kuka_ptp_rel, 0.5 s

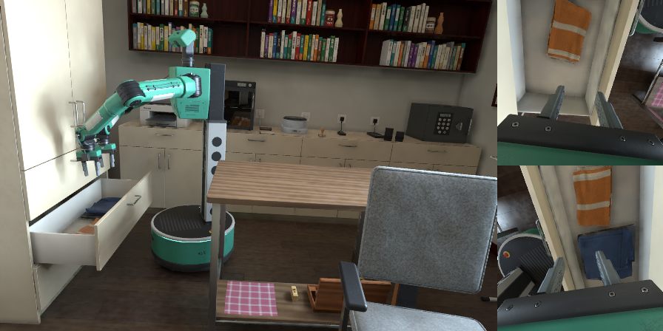R joints 66 -2 -98 69 76 -75 4, 529 130 377, -10 4 -99, 93 -35 -11, 51. L joints 85 39 -123 84 92 -59 -65, 593 296 379, -9 4 -99, -93 34 10, 50. Torso joints 630. Base. Camera 399 2090 909, -34 -90 -26, -94 33 6

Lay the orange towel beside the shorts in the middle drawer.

R: PTP_REL {A1 2.76, A2 0.64, A3 -5.24, A4 17.53, A5 -11.37, A6 -4.40, A7 20.01}
R: GRIP(77.7)
L: PTP_REL {A1 3.42, A2 12.94, A3 -2.40, A4 19.34, A5 -17.60, A6 8.06, A7 13.01}
L: GRIP(78.0)
